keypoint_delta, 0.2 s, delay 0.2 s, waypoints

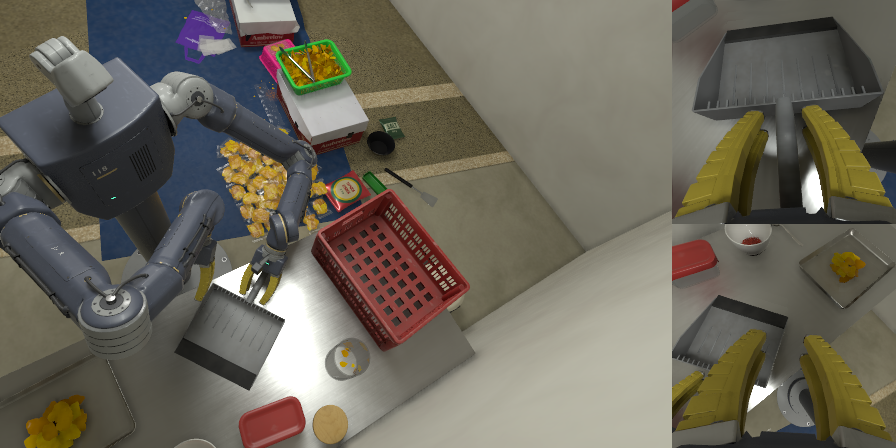R -192 1102 285, -14 73 -67, -98 0 21, 47. L -26 1261 325, -30 69 -66, -91 0 41, 47. Camera 1296, 16 90 41, 98 -18 0

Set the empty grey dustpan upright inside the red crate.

R501501500494499500504500500 L498506499543499480459499519
